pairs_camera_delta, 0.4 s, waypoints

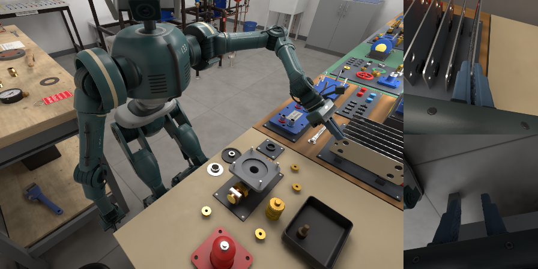R -455 470 1084, -19 58 79, -71 47 -52, 30. L 468 4 698, 59 81 -7, -71 47 -53, 4. Base. Camera 1354, 1 -74 -67

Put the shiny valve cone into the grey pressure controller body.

R: position x=+0 y=+0 z=+0 | L: position x=-1 y=+1 z=+0 rotation rx=-0.2 ry=+0.2 rz=-0.2 grip=-4
